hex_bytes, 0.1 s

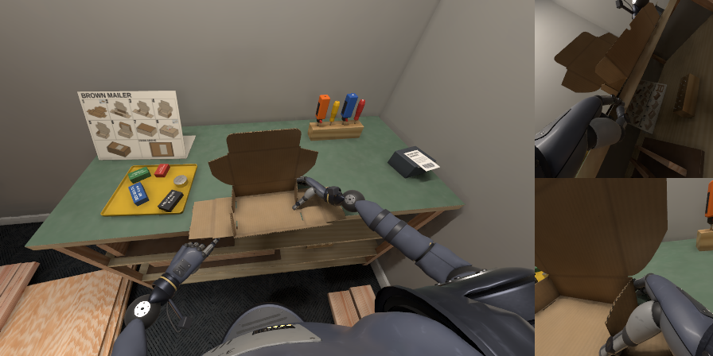R 98 574 424, -80 61 -1, -16 -19 97, 96, tips 19 -13 123, 21 100 126, 4 106 126, -12 107 122, -28 104 102. L -222 638 226, 3 74 68, -62 54 -57, 0, tips 33 -78 94, 29 -110 121, 6 -40 64, -10 -38 59, -22 -38 55. Base. Head -13 49. Camera 1475, 0 75 66, 100 0 0

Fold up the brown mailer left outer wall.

8008008008008008000098008008008008008008008008008008008008008008007A77AE7B383587F865FFF800800800800800800800800800800800800800800800800800800800800
